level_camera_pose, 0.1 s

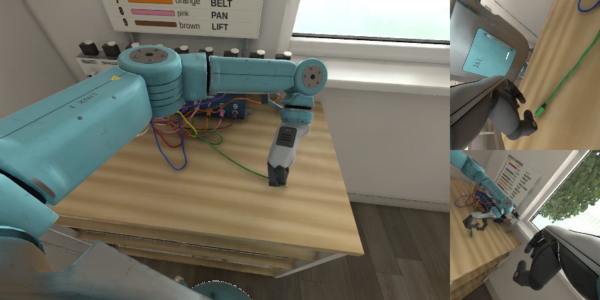R 401 191 104, -15 96 24, -26 -27 93, 10, tips 17 29 106, 18 65 107, 6 44 74. L 138 405 230, 24 96 -13, 48 0 88, 10, tips 18 -29 106, 18 -65 108, 6 -43 74. Base. Camera 446, 0 79 61, 100 0 0
R600548276485596524474473593010t500500500i500500500m500500500 L535601308524596487548500588010t500500500i500500500m500500500 B500500500

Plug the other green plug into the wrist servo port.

R600548276485596524474473593011 L534603308524596487548500588010
